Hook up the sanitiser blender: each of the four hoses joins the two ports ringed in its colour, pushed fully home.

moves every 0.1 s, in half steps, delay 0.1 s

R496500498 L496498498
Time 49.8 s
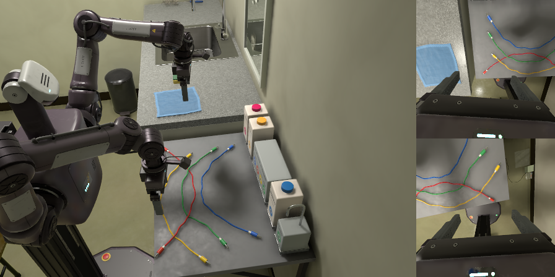C542 R457698403500600500500500400110e404601347 L470685525500600500500500400110e393612521

R498496499 L496496498
R499488497e504490502 L499488497e505490498
R497476496e504478502 L499476497e504476500
R497466496e504466502 L497466496e504466500
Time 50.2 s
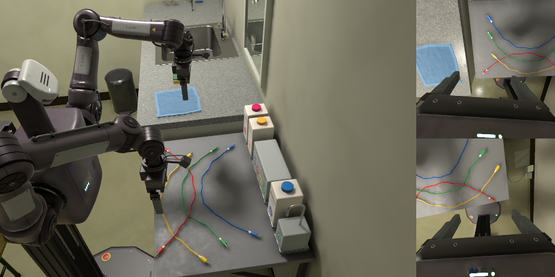C542 R457696403500600500500500400110e403600347 L470684525500600500500500400110e393611521

R496458498e503460504 L496458498e505460498
R496450498e501458503 L496448498e504456496
R498450499e499458502 L496446498e505456494
R499456497e501460503 L497454496e504458496
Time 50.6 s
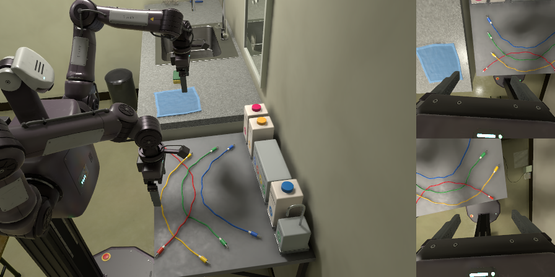C542 R457686403500600500500500400110e403592347 L470674525500600500499500400110e393603520

R497460496e503460504 L499458497e505460498
R497460496e504460502 L498458499e505460498
R496458498e504460502 L496458498e505460498
R496460498e504460502 L496460498e504460500
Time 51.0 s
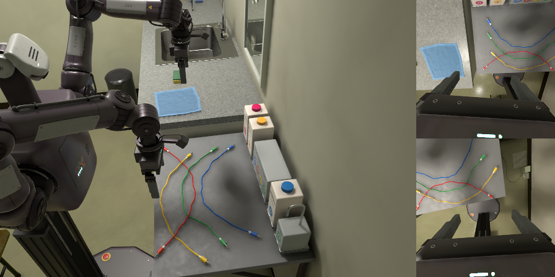C542 R457677403500600500500500400110e403583347 L470664525500600500500500400110e394594520

R496460498e503460504 L497458496e504460500
R499460497e505460503 L497458496e504460500
R499460497e505460503 L497458496e504460500
R497458496e504460502 L496458498e505460498
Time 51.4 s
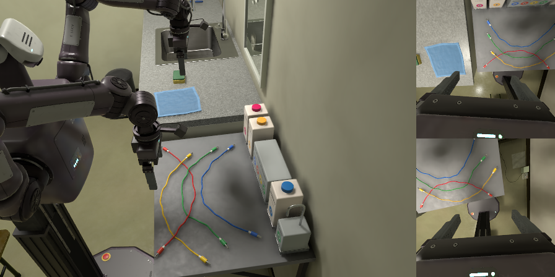C542 R457668403500600500500500400110e403574347 L470656525500600500500500400110e393585520

R496458498e503460504 L496458498e505460498
R496460498e503460504 L496458498e505460498
R496462498e505460503 L497460496e506462501
R497458496e504460502 L497458496e505460498
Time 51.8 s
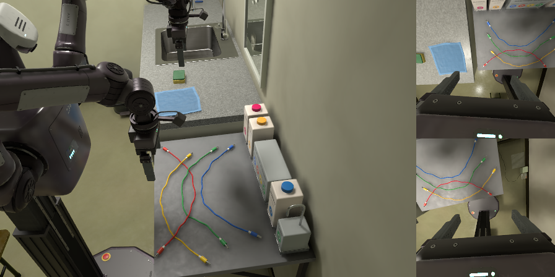C542 R457659403500600500500500400110e402565347 L470647525500600500500500400110e393576520

R499460497e504460502 L497460496e505460498
R499460497e504460504 L496458498e505460498
R496462498e505460503 L496460498e506460501
R496468498e510460503 L498466499e506464505
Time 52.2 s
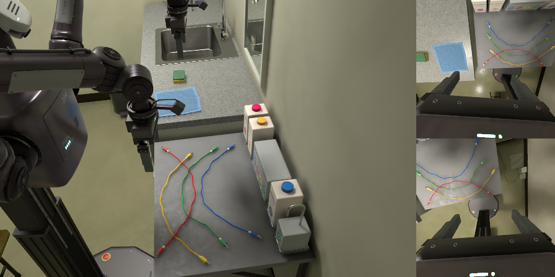C542 R457651403500600500500500400110e403556347 L470638525500600500500500400110e393567520

R496478498e510470503 L497478496e506472505
R497488496e505486503 L497490496
hold
hold
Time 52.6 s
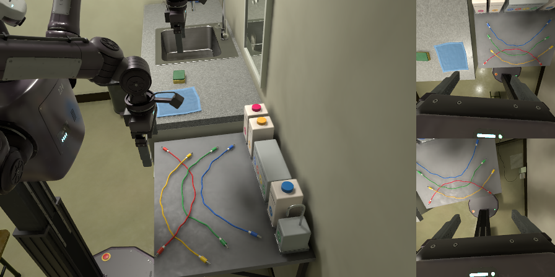C542 R457647403500600500500500400110e404550347 L470634525500600500500500400110e393561521

hold
hold
L496496498 B501501501
B507508505
B517518511
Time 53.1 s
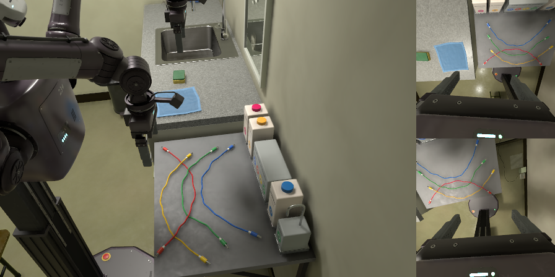C542 R457647403500600500500500400110e404550347 L470634525500600500500500400110e393561521

B528529517
B535537521
R510502516 B539541524
B539541524
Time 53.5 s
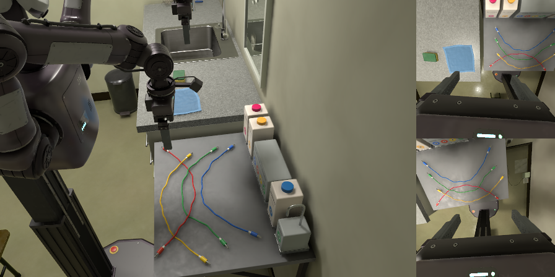C542 R470647421500600500505500400110e418550361 L477634544500600500505500400110e400561534

B535538522
B528531518
B520521513
B509510506
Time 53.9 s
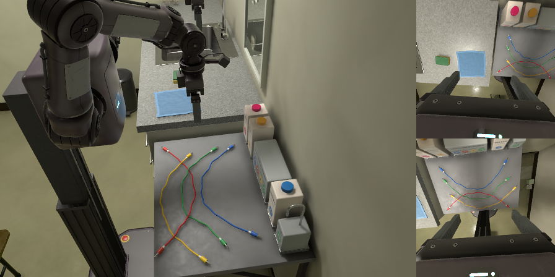C542 R485647446500600499512499401110e437550380 L484635569500600499512499401110e406561553

hold
hold
hold
hold
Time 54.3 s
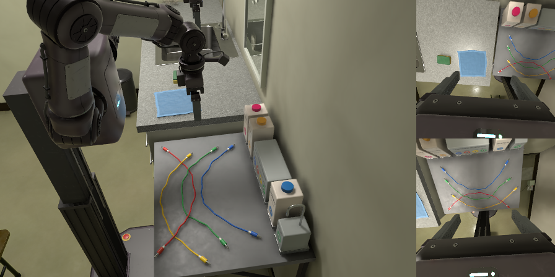C542 R485647445500600500512500401110e439550383 L482633568500600500512500401110e407561555

hold
hold
hold
hold
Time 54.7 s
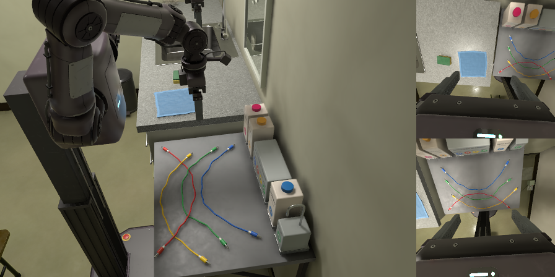C542 R486647447500600500512500401110e440550384 L484635570500600500512500401110e408561555

hold
R502510492495512502460e525506517 L499512488500500496460
R511526492487526507460e554516531 L505536485499500493460
R520546492478544513460e582530547 L512568479497500487460
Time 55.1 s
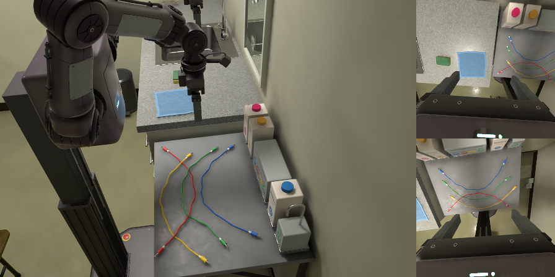C542 R486648445499600497506497400110e441550385 L483636568502600500512500401110e407562557

R526560488472564520460 L516592472496500480500
R522568487471576523460 L516604463494500477460
R517568484474580525460 L513604455493502474460
R513566482479582523460 L511604452494502472460
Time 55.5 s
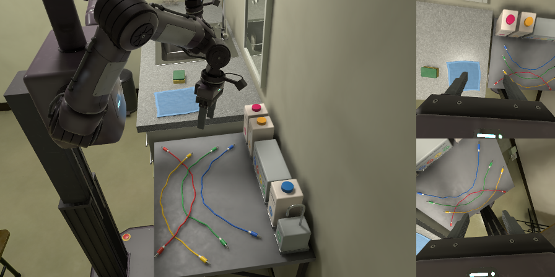C542 R492662444477596483460474412067e459558397 L487657562516599496512494401069e402575569

R512562484482584522467 L511602447496502471464
R512560488487586522500e580594470 L513602446496502471500e492580534
R514558494489586521500e571600446 L516602450498500472500e500574527
R513556495494586521500 L518604451500498473500e508578524
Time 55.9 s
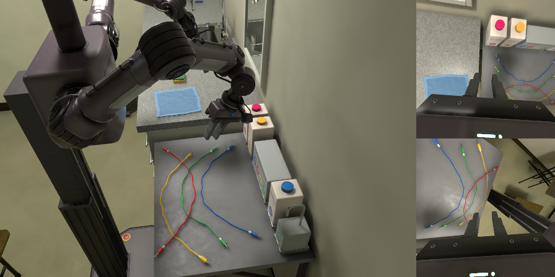C542 R495676442452587495422455456026e476575395 L491681551536593492508488401026e398594579

R514554498495586520500 L518600451500496473500e509596522
R514550498497586519500 L513588455503494477500e498626517
R512546499500588518500 L510576462506494479500e487652503
R513546497500588518500 L512574463507490481500
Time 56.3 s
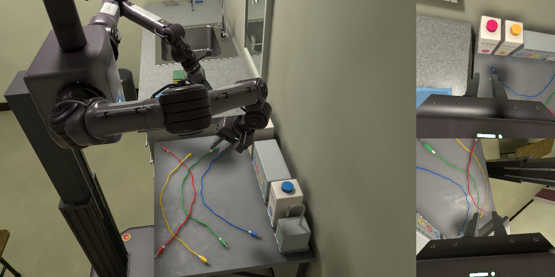C542 R499688442445579527420441512026e484596376 L496702540553585494509487401026e399615584

R517544497503588517500 L515574456506486483500
R520544496504590515500 L516576454507484486500
R521542495504590515500 L520572456508480488500
R522540495506590514500 L520566456507476495500
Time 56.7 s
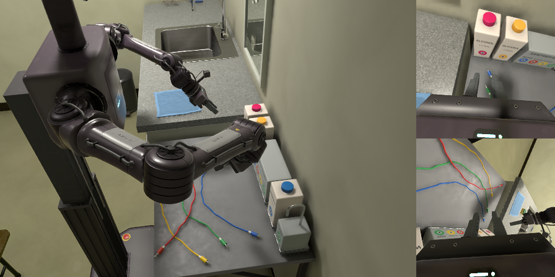C542 R503698441466573559453432556026e476616352 L500718531563578504519490402026e394648578

R523538494507590513500e432546435 L518564460505474503500
R524536492506590510500e435532447 L518564460505466513500
R522536491507588508500e442528460 L517564457501460521500
R523536489507588508500 L515550461494462526500
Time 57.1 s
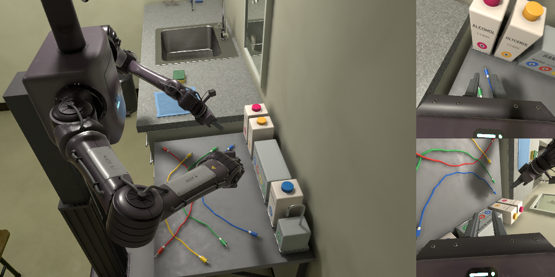C542 R509707439506568573504427568026e460626337 L504732521555581521542496409026e400671565

R522534487507590508500 L509536473488468530500
R519534485509590509500 L500526482482472531500
R515532483509590509500 L495518487480476530500
R514532480507590508500e522536522 L495512493484482523500
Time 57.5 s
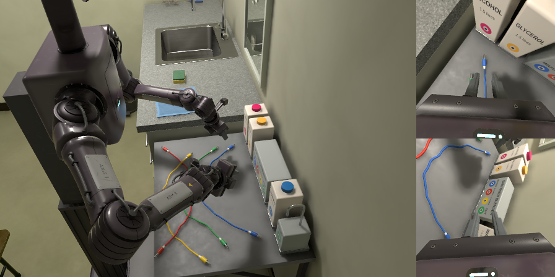C542 R514715435547566558550426544026e452633333 L506740516530593523563499422026e405689540

R515532478507590508500 L497506496488490514500
R512532479506588510500 L500502500494496508500
R508530479508586511500
R504524482509576509500
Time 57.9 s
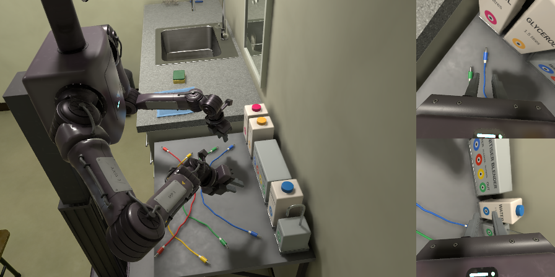C542 R517723429569569521571430497026e457642339 L506742515518597517568500426026e408693524

R502522483507566508500
R501518485505556507500
R500516487505548507500
R501514485508548506500
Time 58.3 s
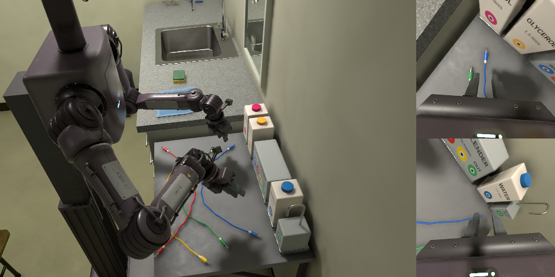C542 R518727425568573491565435460026e458657347 L506742515518597517568500426026e408693524

R499516484512552508500
R500520482515562510500
R499524479520574510500
R499524479526580511500
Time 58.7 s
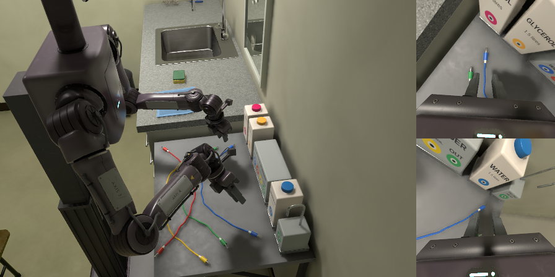C542 R518732421554579472544445429026e448674356 L506741515519597517568500426026e408693524

R498524481531582509500
R498526481537580507500
R502524483541578503500
R503520486544572497500
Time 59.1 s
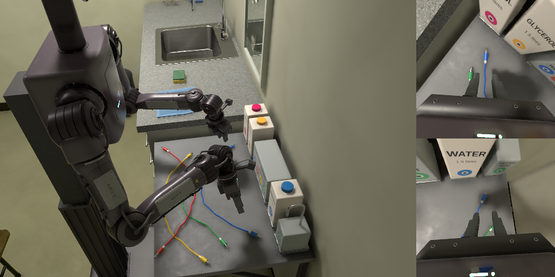C542 R518738417527591468494469405026e437687372 L506742515519597517568500426026e408693524

R505516489544564493500
R504510491534548490500
R504506496522530491500
R503500499512514495500
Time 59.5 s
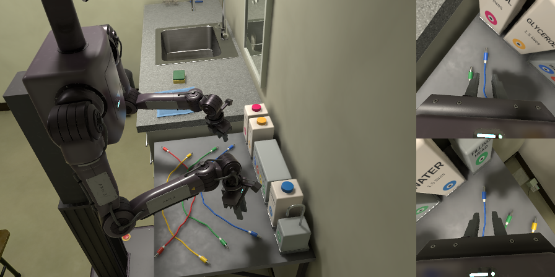C542 R519742415521597485453497412026e427693383 L506742515519597517568500426026e408693524

R500498500
hold
hold
hold
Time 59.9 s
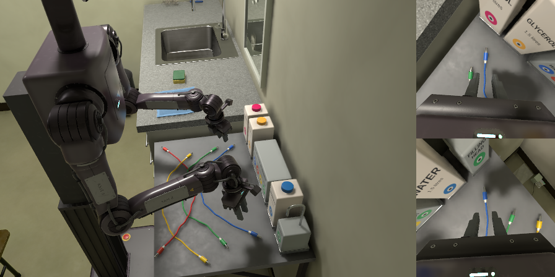C542 R520742415522597488450501413026e425694385 L506742515519597517568500426026e408693524

hold
L496498500
R497498501
L496498500
hold
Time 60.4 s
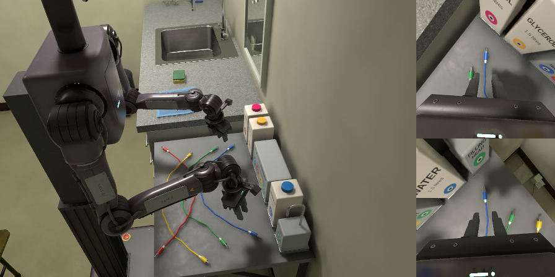C542 R520742415522597488450501413026e425694385 L505741515519597517568500426026e408693524

hold
R498498499
R499506497
R502520496
R507542495
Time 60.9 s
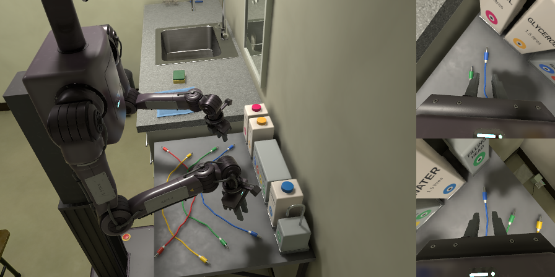C542 R520743415522597488450500413026e425694385 L505741515519597517568500426026e408693524

R513564493499500502500
R513574491
R513566491
R510550494 L498498499
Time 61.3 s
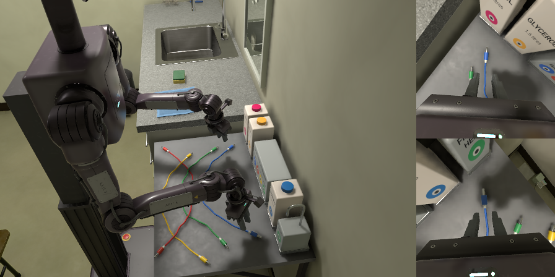C542 R523757413521597487450499413026e427694387 L505741515519597517568500426026e408693524

R506534496
R504520497
R501512498
hold
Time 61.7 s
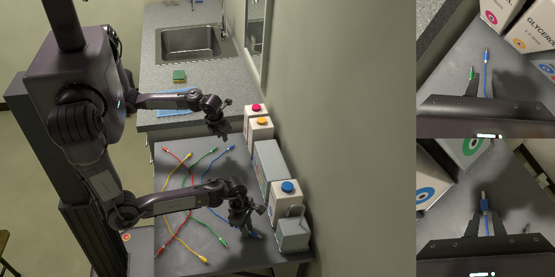C542 R524764412521597487450500413026e429694389 L505741515519597517568500426026e408693524

R498500499
hold
hold
R498500499500500500474
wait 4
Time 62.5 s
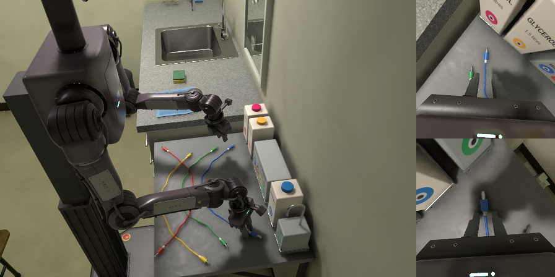C542 R525765412521597487450500413020e429694389 L505741515519597517568500426026e408693524

hold
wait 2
R498496499
R496492498
R496478500500492500500
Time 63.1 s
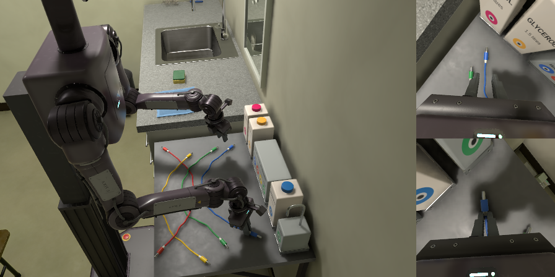C542 R525765412521597487450500413007e429694389 L505741515519597517568500426026e408693524

R495460502500478500500
R495452506501462498500
R496454513501448498500
R497464523500440500500
